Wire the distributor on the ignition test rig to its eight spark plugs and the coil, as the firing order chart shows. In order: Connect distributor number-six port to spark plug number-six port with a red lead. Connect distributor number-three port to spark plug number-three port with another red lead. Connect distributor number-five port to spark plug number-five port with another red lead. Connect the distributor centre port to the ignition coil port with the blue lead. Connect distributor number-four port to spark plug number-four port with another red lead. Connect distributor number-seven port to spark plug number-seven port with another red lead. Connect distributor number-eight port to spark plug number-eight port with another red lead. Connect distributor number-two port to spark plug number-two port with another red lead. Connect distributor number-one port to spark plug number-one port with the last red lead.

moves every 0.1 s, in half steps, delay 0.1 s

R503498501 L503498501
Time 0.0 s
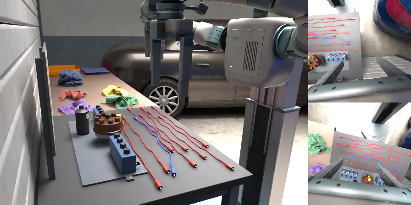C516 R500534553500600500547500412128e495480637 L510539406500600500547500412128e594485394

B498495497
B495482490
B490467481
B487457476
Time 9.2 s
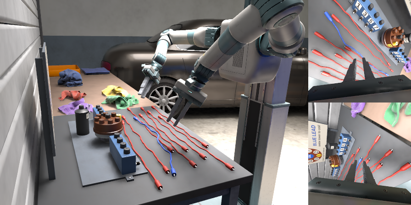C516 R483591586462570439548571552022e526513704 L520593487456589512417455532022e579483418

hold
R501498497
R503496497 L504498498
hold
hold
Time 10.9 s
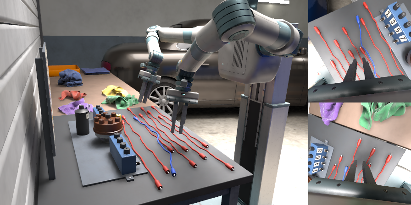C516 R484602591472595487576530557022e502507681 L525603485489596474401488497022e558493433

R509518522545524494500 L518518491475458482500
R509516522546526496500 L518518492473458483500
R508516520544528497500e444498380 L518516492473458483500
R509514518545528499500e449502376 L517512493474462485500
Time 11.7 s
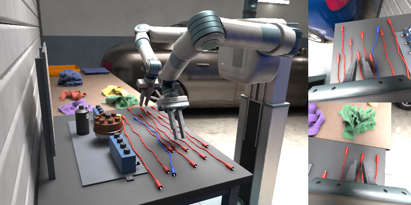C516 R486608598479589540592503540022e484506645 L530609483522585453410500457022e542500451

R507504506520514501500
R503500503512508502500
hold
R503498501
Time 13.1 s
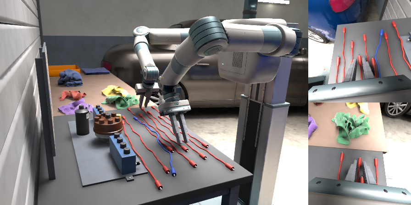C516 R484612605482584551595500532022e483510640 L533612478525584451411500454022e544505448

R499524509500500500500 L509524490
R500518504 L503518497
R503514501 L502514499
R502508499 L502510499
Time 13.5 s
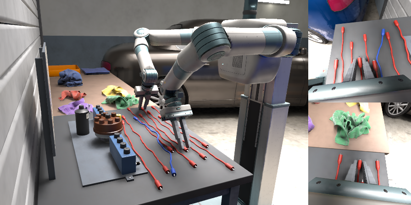C516 R483616607482584551595500532022e483512642 L534616475524584451411500455022e545509446

hold
hold
R502506499499500498478 L502504499500500500478
hold
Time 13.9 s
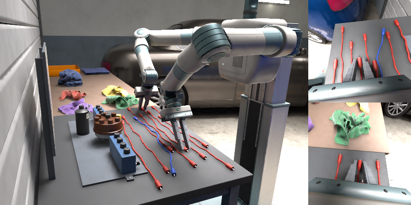C516 R483617607482584552595500532022e483513642 L534617475524583451411499455022e545510446

R502506499
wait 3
R500492500 L499488498501500502500
R499476498497500499500 L497470499502498504500
R497458493486506504500 L494448502507494512500
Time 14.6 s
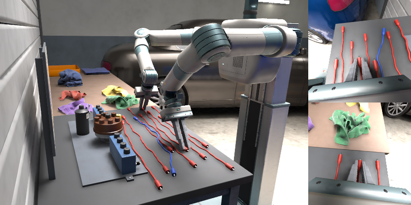C516 R483617607482584552595500532014e483513642 L534617475525583451411500455014e545510446

R498440490475514508500 L494430507513486521500
R495432487465520510500e528454577 L491422510519482531500
R491432484461522510500 L484420509521478535500
R483434481459524511500 L474424506522476537500
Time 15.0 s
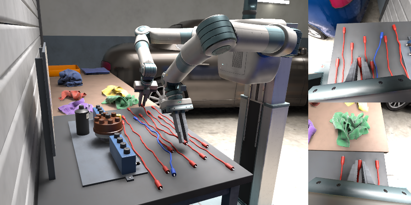C516 R482609606483588544596505527014e486508650 L533608476519588457414494450014e550502440

R479438481457524511500 L467428503523476536500
R473442477457524511500 L460432502524476538500e563458444
R470444474457524511500 L453436502524476538500
R466450471457524511500 L448442504522476538500
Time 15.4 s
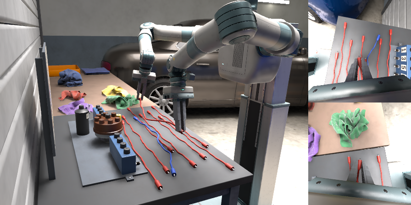C516 R480600603483595527598514513014e492502665 L529597477507594468422485439014e560494430

R463454468458524513500 L441448505522476538500
R460460460458524513500 L434452508522476538500
R459466454458524513500 L428456510523476540500
R460470445457524511500 L426458515523476540500
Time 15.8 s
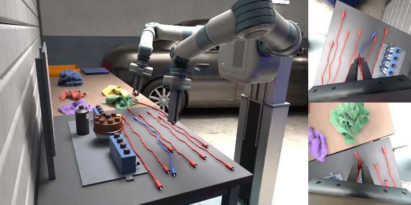C516 R473592598478598504597522493014e499502676 L518587478488597481437477426014e569490423

R461472438457524511500 L423462523523476540500
R463474431455524512500 L420464531522476538500
R464474424455524512500e502512504 L418464536524478538500e497518499
R465476421455524512500 L414468538522478538500e490526502
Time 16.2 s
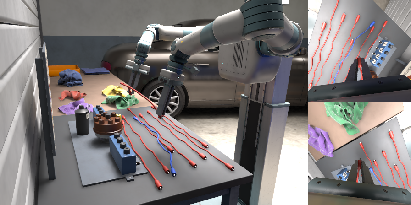C516 R467588588472595484594524475014e502504680 L506581481469594490453475415014e572492420

R464476419458524513500 L414470538523478540500e487530505
R465478421458522513500 L413476536523476540500e484542504
R463480422458522513500 L413480532523476540500e482548508
R461480427455524512500 L413484525523476540500
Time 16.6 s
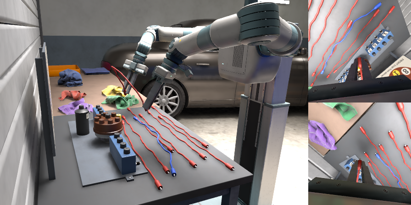C516 R461585577464588469589522459014e501507679 L493577486453588495468477408014e570496421

R458484431455524512500 L413488519523476540500
R455488439455524512500 L414492512523476540500
R452492442455524512500 L414496507523476540500
R451496445458524513500 L416502502523476540500
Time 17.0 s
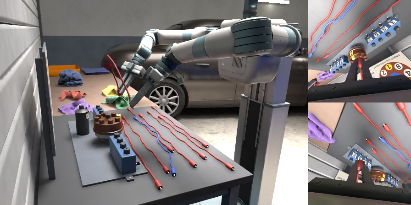C516 R454582564453574453580514441014e500513678 L477574490433574498487485402014e567506422

R450502447458522513500 L415506498522478538500e487588516
R444510443465518510500 L407510495517482532500e478576526
R437516437473514509500 L397514493514486524500e471558534
R435522438 L394518494e461540542
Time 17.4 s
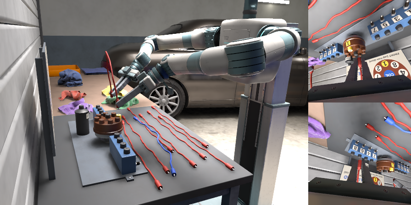C516 R445582555442559444571503430014e499523675 L462575490420560496502496400014e565519424

R439526441493504503500 L401522496e458528545
R453524455 L423524497e466520538
R470520469 L449520497e474516530
R487512484 L475512497e487510516
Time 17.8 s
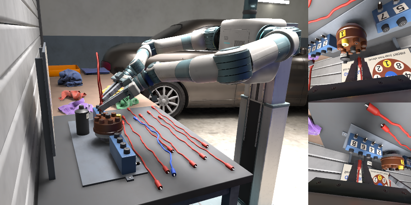C516 R435587546439555442569500427014e494530666 L446579489417555496505500400014e559524431

L491506499e493508509
Le494502507
L502500499
R502498499
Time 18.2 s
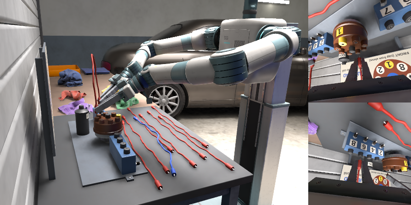C516 R433588544439554442568500427014e493531663 L442581489416555495505500400014e558526433

hold
hold
hold
R504496498 L504496500
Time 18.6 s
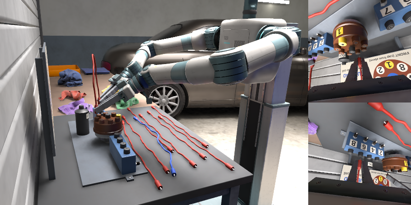C516 R433588544439554442568500427014e493531663 L442581489417555495505500400014e557525433

hold
hold
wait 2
R504500500 L503502501
R504504500 L503506503
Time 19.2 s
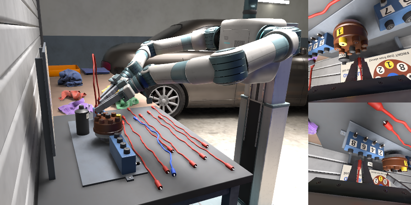C516 R433588544439554442568500427014e493531663 L442581489417555495505500400014e557525433

R503508501 L502510504
R503508501 L503512501
R503510501 L503514501
R504514498 L502516499
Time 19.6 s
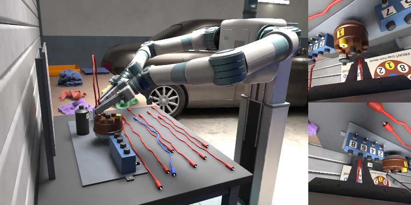C516 R433589544439554442568500427014e493532663 L442582489417555495505500400014e557526433

R504526498502500499500 L504524498
R504536500503500497500e496512486 L504534498501500497500
R505550502504500494500e495512483 L506550500500500494500
R505562502507500491500 L508560499500500489500
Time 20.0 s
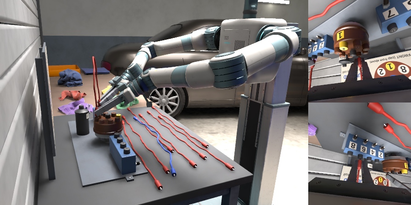C516 R433591544438553442568500427014e494533663 L442584489416553495505500400014e557529434

R508560503 L508556499
R507556501 L508548499
R505532502505500491500 L506532500500500489500
R504514500504500494500 L506514500501500493500e496488500
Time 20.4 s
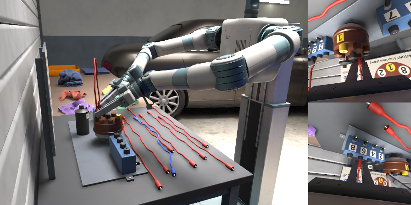C516 R433593544438553442568500427014e494534662 L442586489415553495505499400014e557531434

R504502500502500495500 L504504498
R504494500 L504494498500500496500
R504492500501500497500 L504492498
hold
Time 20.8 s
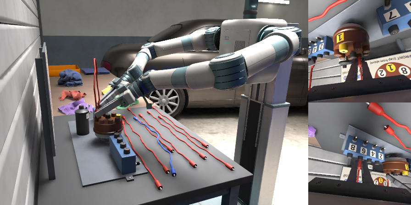C516 R433593544439554442568500427014e494534663 L442586489416554496505500400014e557529434

hold
hold
hold
R506492500501500502510 L506492498501500502510
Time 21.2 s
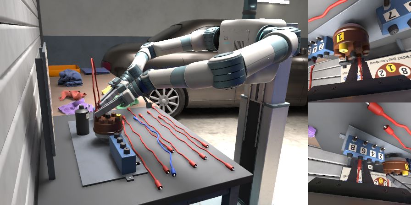C516 R433593544439554442568499427014e494533663 L442586489417555496505500400014e557528434

R506492500501500502508 L506492498501500502508
L506494500
R502500499500500500500
R503498503 L509500501
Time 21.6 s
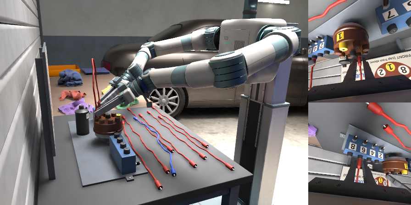C516 R433592544439554443568500427022e494533663 L443585489416554496505500400022e558528433

R512492508 L526492500
R522482517506498498500 L550482501
R534472525514492496500 L572472502
R541468531526486494500e493426514 L585470502497502497500e529476466
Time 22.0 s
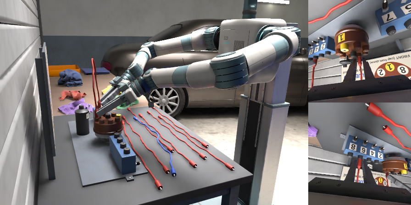C516 R434591545439555443568500427022e494532664 L445584489416555496505500400022e559528432

R545470531534480493500e489412505 L589470500493506488500
R546476528540476492500e486404497 L588474498487514479500
R548482528542476491500 L586480494481518471500
R552488526541476489500 L587486490479522465500
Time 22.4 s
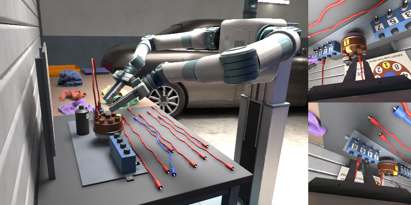C516 R440587549445563446574507433022e493520667 L457580490418557496503498400022e564522426

R555490523541476489500 L589492485476524462500
R554496521541476489500 L587498479475526461500
R555498518541476489500 L587504475475526461500
R556504516541476489500 L584510472477526460500
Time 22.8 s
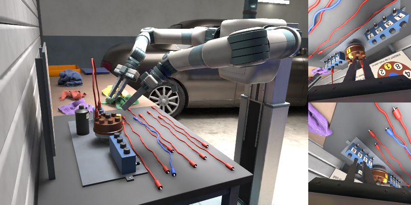C516 R448585554456578456584518448022e492509664 L472578488431572498488485402022e567509422

R556506514541478489500 L581516466477526460500e512434497
R557510511542478491500 L578520463477524460500
R557512511542478491500 L577522462475524461500
R556512509542476491500e476462427 L577524462475524461500
